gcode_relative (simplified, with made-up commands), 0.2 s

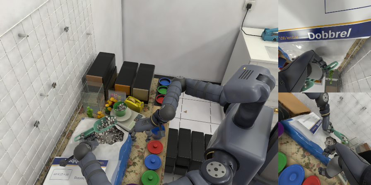R 431 96 126, 1 1 -100, 92 40 2, 44, tips 15 18 124, 23 76 125, 6 77 125, -10 40 66, -22 39 60. L 695 218 104, 79 -60 -14, 33 22 92, 0, tips 14 -38 124, 19 -52 125, 4 -51 126, -13 -49 121, -28 -49 109. Base. Camera 125 691 1044, 36 -65 -67, -86 -50 3

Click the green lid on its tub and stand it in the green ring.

T1 G91 G1 X-35.6 Y30.1 Z-9.0 A0.0 B0.0 C0.0 S43.8
T2 G91 G1 X-2.2 Y-1.0 Z0.4 A-0.6 B0.9 C0.3 S0.0
